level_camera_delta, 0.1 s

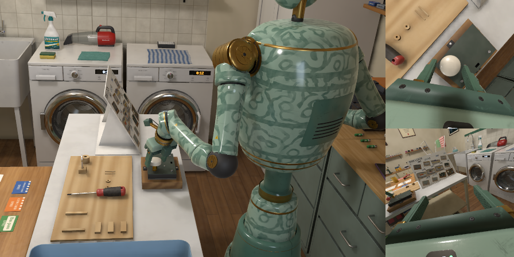R 376 714 1834, -93 14 35, 35 1 94, 110. L -86 811 1473, -22 92 34, 80 -3 61, 62. Base. Camera 910, 3 41 91, 100 -6 0

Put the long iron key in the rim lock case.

R500500500 L486469502500494499493
